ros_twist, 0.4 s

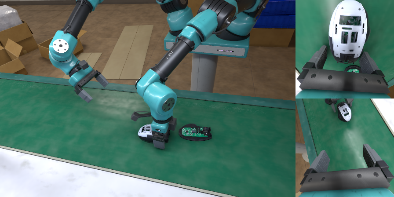R 750 -330 139, 10 71 -70, 99 -14 1, 94. L 797 -38 18, 0 0 -100, -100 0 0, 90. Camera 1246 134 648, -67 -32 -67, -35 93 -10

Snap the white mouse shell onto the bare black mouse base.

right_twist: {linear: {x: 0.000, y: 0.000, z: 0.000}, angular: {x: 0.00, y: 0.00, z: 0.00}}
right_gripper: {position: 0.094}
left_twist: {linear: {x: -0.009, y: 0.012, z: 0.101}, angular: {x: 0.00, y: 0.00, z: 0.00}}
left_gripper: {position: 0.090}
